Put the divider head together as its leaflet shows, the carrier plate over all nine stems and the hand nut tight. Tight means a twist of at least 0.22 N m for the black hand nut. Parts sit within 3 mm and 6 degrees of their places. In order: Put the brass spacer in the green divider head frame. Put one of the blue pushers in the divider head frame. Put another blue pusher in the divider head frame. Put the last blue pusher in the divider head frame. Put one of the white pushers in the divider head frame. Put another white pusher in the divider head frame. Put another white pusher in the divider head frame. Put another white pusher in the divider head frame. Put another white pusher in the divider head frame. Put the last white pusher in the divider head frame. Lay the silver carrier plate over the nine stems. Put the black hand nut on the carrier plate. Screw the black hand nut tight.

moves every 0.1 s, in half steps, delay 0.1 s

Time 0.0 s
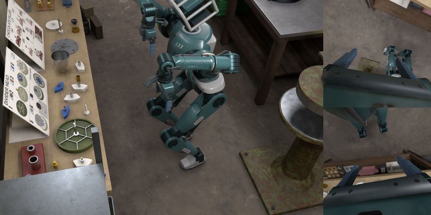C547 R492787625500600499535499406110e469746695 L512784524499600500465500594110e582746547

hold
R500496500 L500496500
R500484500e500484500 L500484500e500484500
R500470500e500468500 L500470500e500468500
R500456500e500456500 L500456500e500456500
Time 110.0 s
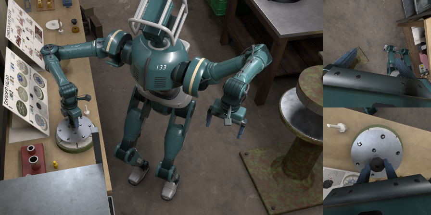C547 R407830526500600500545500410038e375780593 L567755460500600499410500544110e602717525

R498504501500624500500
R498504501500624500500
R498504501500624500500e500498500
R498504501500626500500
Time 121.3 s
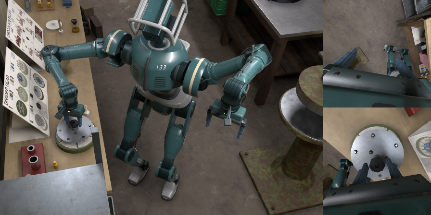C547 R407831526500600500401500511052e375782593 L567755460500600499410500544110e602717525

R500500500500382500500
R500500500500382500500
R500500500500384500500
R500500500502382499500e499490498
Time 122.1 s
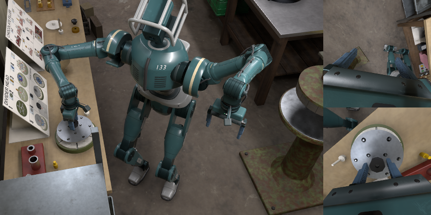C547 R407831526500600500511500401052e375781593 L567755460500600499410500544110e602717525

R500500500500380500500
R500500500500382500500
R500500500500384500500
R500500500500382500500e501492497
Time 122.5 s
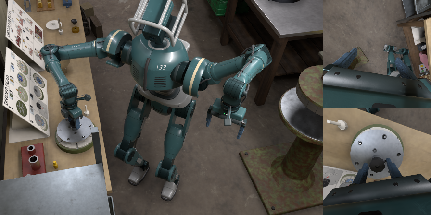C547 R407831526500600500582500442052e375781593 L567755460500600499410500544110e602717525

R500500500500390500500
R500500500500428500500
hold
hold
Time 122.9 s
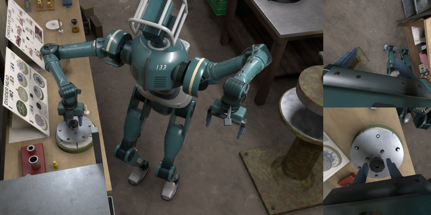C547 R407831526500600500600500502052e374780593 L567755460500600499410500544110e602717525

R500500500501500502500
hold
R500500500500500500500
R500500500500500500460
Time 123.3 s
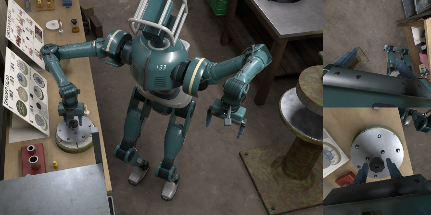C547 R407831526499600500600501502052e374780593 L567755460500600499410500544110e602717525

R500500500500500500460
R500500500500500500460
R500500500500500500461
R500500500500508500500
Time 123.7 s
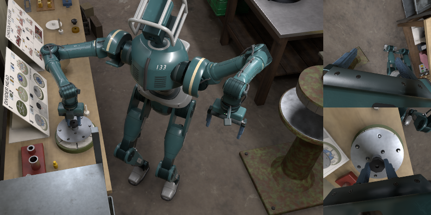C547 R407831526499600500600501502038e374780593 L567755460500600499410500544110e602717525

R500500500500548500500
R500500500500590500500
R500500500500612500500
R500500500500616500500
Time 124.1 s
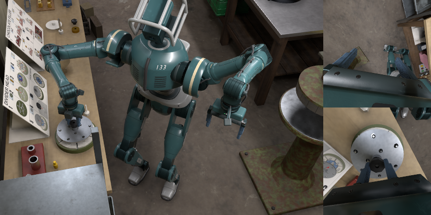C547 R407831526499600500595501470038e375780592 L567755460500600499410500544110e602717525

R500500500500618500500
R500500500498618501500e500496500
R500500500498618501500
R498500501498616501500
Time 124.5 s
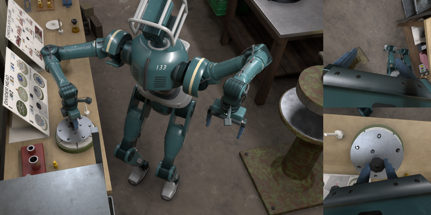C547 R407831526500600501532501405038e375781592 L567755460500600499410500544110e602717525

R498500501498618501500
R498500501498618501500
R498500501498620501500
R498500501498618501500e499498503
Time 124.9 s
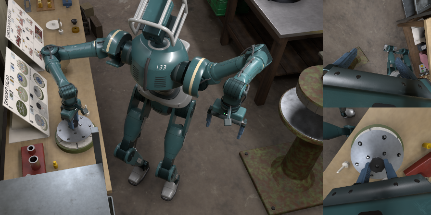C547 R407831526500600500450500413038e375782593 L567755460500600499410500544110e602717525

R498500501499616503500
R499500503501618502500
R499500503501620502500
R499500503501618502500
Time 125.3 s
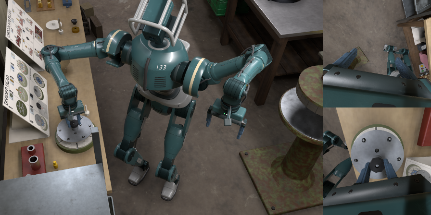C547 R407831525500600500402500480038e375782593 L567755460500600499410500544110e602717525

R499500503501616502500
R499500503501618502500e501498497
R499500503501618502500
R501500502501618502500
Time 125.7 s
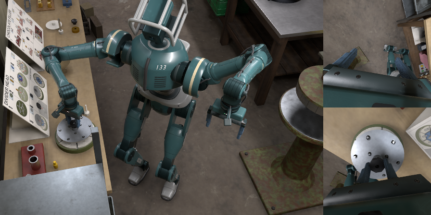C547 R407831525500600500414500551038e375783593 L567755460500600499410500544110e602717525

R501500502501618502500
R501500502501616502500
R501500502501618502500
R501500502500618500500e500500500
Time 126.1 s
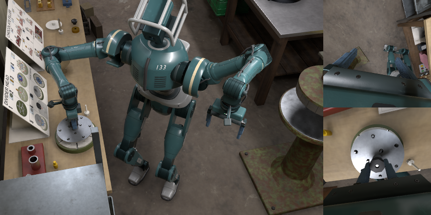C547 R407831526500600500491500600038e375784593 L567755460500600499410500544110e602717525

R501500502500620500500
R501500502502610499500
R501500502502570499500
R501500502500528500500
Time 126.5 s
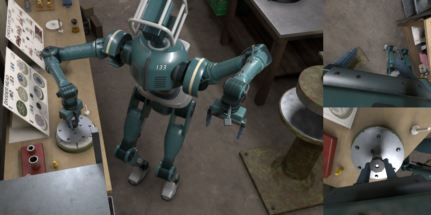C547 R407832526499600500565501576038e375784593 L567755460500600499410500544110e602717525

hold
hold
R500500500502498499514
hold
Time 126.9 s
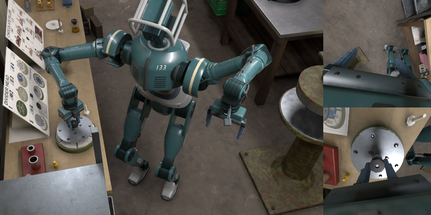C547 R407832526499600500569501572038e375784593 L567755460500600499410500544110e602717525

R500500500500500500500
hold
R500500500500492500500
R500500500500452500500
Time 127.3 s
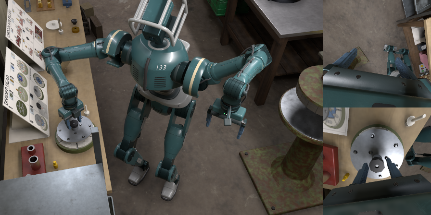C547 R407832526500600500568500573052e375784593 L567755460500600499410500544110e602717525

R500500500500410500500
R500500500500386500500e498490501
R500500500500382500500
R500498500500384500500
